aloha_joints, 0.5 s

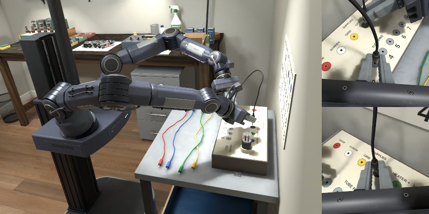R joints 11 66 38 64 137 -16 -18, 752 -15 941, 64 54 -56, 65 -76 0, 11. L joints 29 65 57 71 140 -40 -44, 676 74 943, 38 -65 -66, -86 -50 0, 11. Torso joints 505. Base. Camera 763 -962 1492, -32 82 -47, 94 32 -9
[0.498, 1.138, 0.998, 1.242, 2.440, -0.690, -0.761, 0.10, 0.199, 1.159, 0.663, 1.117, 2.391, -0.288, -0.313, 0.10, 0.505, 0.000, 0.000, 0.000]

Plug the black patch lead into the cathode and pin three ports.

[0.510, 1.167, 0.997, 1.248, 2.431, -0.667, -0.774, 0.00, 0.218, 1.187, 0.676, 1.113, 2.385, -0.275, -0.330, 0.00, 0.505, 0.000, 0.000, 0.000]
